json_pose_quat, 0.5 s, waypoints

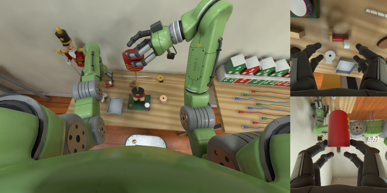R 412 79 505, -1 87 -50, -100 -1 0, 51, tips 19 -32 147, 18 34 147, -18 22 145, -18 -22 145. L 537 347 94, -17 -4 -98, 24 -97 0, 88, tips 18 52 147, 18 -52 147, -18 -51 147, -18 51 147. Base. Camera 95 6 799, 43 3 -90, 8 -100 0
{"right": {"position": [0.412, 0.079, 0.505], "rotation": [0.351, -0.615, 0.610, 0.355], "gripper": 0.051, "thumb": [0.019, -0.032, 0.147], "index": [0.018, 0.034, 0.147], "middle": [-0.018, 0.022, 0.145], "ring": [-0.018, -0.022, 0.145]}, "left": {"position": [0.537, 0.347, 0.094], "rotation": [0.010, 0.989, 0.118, -0.086], "gripper": 0.088, "thumb": [0.018, 0.052, 0.147], "index": [0.018, -0.052, 0.147], "middle": [-0.018, -0.051, 0.147], "ring": [-0.018, 0.051, 0.147]}, "base": [0.000, 0.000, 0.000]}

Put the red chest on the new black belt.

{"right": {"position": [0.411, 0.079, 0.490], "rotation": [0.355, -0.617, 0.608, 0.351], "gripper": 0.036, "thumb": [0.019, -0.024, 0.145], "index": [0.018, 0.022, 0.144]}, "left": {"position": [0.538, 0.346, 0.094], "gripper": 0.089, "middle": [-0.018, -0.051, 0.146], "ring": [-0.018, 0.052, 0.146]}}
